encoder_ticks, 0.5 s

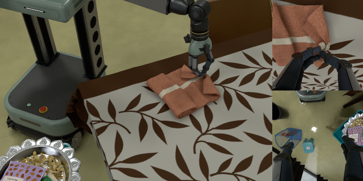R joints -21 104 260 0 -104 -69, 665 72 993, 0 0 -100, 0 100 0, 126, tips 0 -75 146, 12 74 147, -12 74 147. L joints 82 88 267 7 -77 -120, 185 890 810, 15 16 -98, -80 60 -2, 0, tips 0 14 143, 12 -1 145, -12 0 144. Torso joints 567. Camera 1093 1054 1673, -62 -30 -72, -39 92 -4
1805,3228,260,2048,868,1267,126,0,-75,146,12,74,147,-12,74,147,2978,3047,267,2132,1167,687,0,0,14,143,12,-1,145,-12,0,144,567

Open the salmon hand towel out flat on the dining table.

1805,3228,260,2048,868,1267,126,0,-75,146,12,74,147,-12,74,147,2978,3014,269,1950,1288,747,0,0,-3,135,12,14,137,-12,12,137,567
